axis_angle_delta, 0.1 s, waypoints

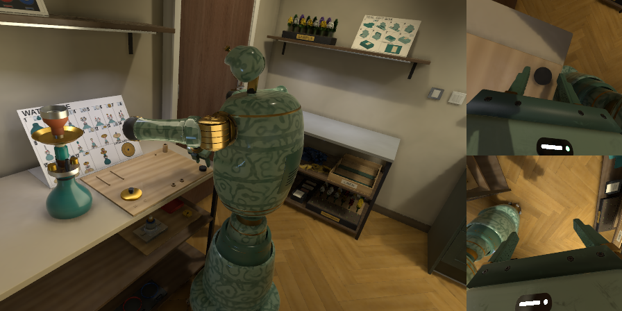R 192 -569 175, 0 0 -100, 0 -100 0, 110. L 336 -63 54, 4 -49 -87, -100 -8 0, 54. Base. Camera -384 918 716, 44 -78 -44, -83 -54 13

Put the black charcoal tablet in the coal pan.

right position: 0.0 0.0 0.0
left position: 0.0 0.0 -0.1; rotation: -0.35 -0.14 0.93 0.4
base: 0.0 -0.1 0.0
